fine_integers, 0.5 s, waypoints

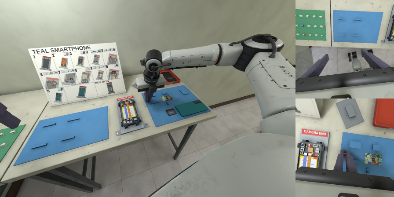R 514 -242 20, 26 -5 -96, -20 -98 0, 10. L 418 249 208, 0 0 -100, 0 -100 0, 128. Head -28 42. Camera 143 -40 407, 65 -35 -67, -48 -88 0
51442,-24229,1989,30723,-3055,4208,970,41839,24881,20790,31415,26,12,12800,-4971,7334

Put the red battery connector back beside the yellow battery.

51431,-24248,3087,30721,-3058,4218,470,41844,24896,20789,31414,22,12,12800,-4963,7335
